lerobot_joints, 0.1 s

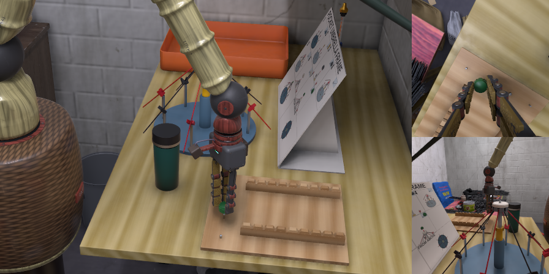R joints 5 24 32 93 0 29 -39, 583 -53 937, 1 0 -100, -55 84 -1, 28. Torso joints 328. Camera 651 -1213 1831, -9 85 -52, 99 12 2
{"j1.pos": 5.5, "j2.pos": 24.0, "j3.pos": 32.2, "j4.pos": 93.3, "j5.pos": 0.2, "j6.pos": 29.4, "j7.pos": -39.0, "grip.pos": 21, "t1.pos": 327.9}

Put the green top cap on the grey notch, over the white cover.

{"j1.pos": 1.0, "j2.pos": 20.2, "j3.pos": 31.2, "j4.pos": 95.6, "j5.pos": -0.2, "j6.pos": 32.5, "j7.pos": -41.7, "grip.pos": 18, "t1.pos": 327.9}
